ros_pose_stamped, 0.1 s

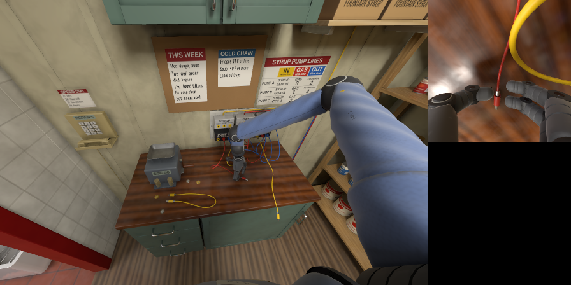R 708 -267 922, -2 -16 -99, 81 -59 8, 21, tips 0 -22 158, 15 21 160, -15 21 160. Base. Camera 142 -18 1734, 75 -10 -65, -13 -99 0
pose: {position: {x: 0.7080, y: -0.2670, z: 0.9221}, orientation: {x: 0.889, y: 0.451, z: -0.043, w: 0.066}}
gripper: {position: 0.0209}
thumb: {thumb_x: 0.0000, thumb_y: -0.0223, thumb_z: 0.1583}
index: {index_x: 0.0152, index_y: 0.0213, index_z: 0.1600}
middle: {middle_x: -0.0152, middle_y: 0.0209, middle_z: 0.1597}
base: {forward: 0.0000, left: 0.0000, turn_left: 0.000}

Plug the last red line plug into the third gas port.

pose: {position: {x: 0.7060, y: -0.2685, z: 0.9175}, orientation: {x: 0.887, y: 0.455, z: -0.040, w: 0.062}}
gripper: {position: 0.0215}
thumb: {thumb_x: 0.0000, thumb_y: -0.0225, thumb_z: 0.1583}
index: {index_x: 0.0152, index_y: 0.0211, index_z: 0.1599}
middle: {middle_x: -0.0152, middle_y: 0.0208, middle_z: 0.1598}
base: {forward: 0.0001, left: 0.0000, turn_left: 0.000}
